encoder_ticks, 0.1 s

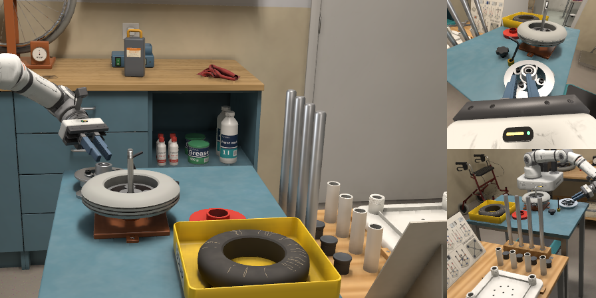R joints -64 74 44 -52 104 -56, 486 493 64, 47 -78 -41, -83 -55 10, 19. Torso joints 489. Base. Camera 511 -932 534, 18 94 -30, 98 -18 4
1317,2885,2549,1459,3236,1408,19,489,0,0,2048

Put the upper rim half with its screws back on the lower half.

1333,2774,2672,1555,3109,1395,56,489,0,0,2048
